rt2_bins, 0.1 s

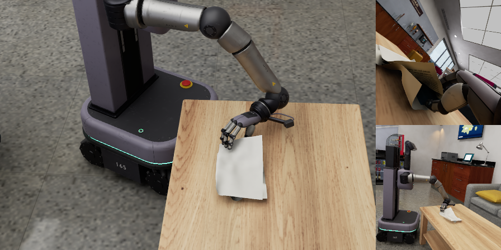R 490 -249 455, -9 -68 -73, -38 -66 65, 29, tips 13 18 105, 17 59 106, 4 61 105, -11 60 102. Camera 1108 -1379 1699, -42 61 -67, 85 53 -5

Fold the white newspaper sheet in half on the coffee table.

0 129 129 128 116 133 132 145 128 128 128 128 128 128 128 128 128 128 128 128
